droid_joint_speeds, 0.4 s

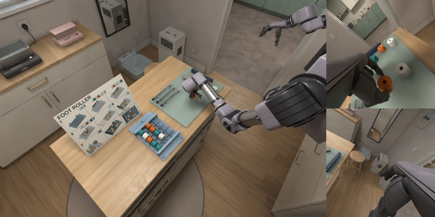R joints -30 114 127 40 -33 81, 488 -386 1201, 0 0 -100, 100 0 0, 96, tips 15 -12 123, 26 105 124, 5 106 125, -16 106 122, -40 102 103. L joints 17 -9 81 22 -75 -67, 538 113 916, 11 3 -99, -44 90 -2, 18, tips 15 -23 124, 22 -68 125, 5 -45 63, -12 -43 56, -28 -40 51. Torso joints 781. Base. Camera -32 679 1837, 50 -29 -81, -50 -86 0

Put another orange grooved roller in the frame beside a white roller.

[0.00, 0.01, 0.00, 0.00, 0.01, 0.01, 0.00, 0.000, 0.000, 0.000, 0.000, 0.000, 0.000, 0.000, 0.000, 0.000, 0.000, 0.000, 0.000, 0.000, 0.000, 0.000, -0.75, 0.26, 0.78, 0.20, 0.61, -0.51, 0.97, 0.000, 0.000, 0.000, 0.000, 0.000, 0.000, 0.000, 0.000, 0.000, 0.000, 0.000, 0.000, 0.000, 0.000, 0.000, 0.000, 0.000, 0.000, 0.000]
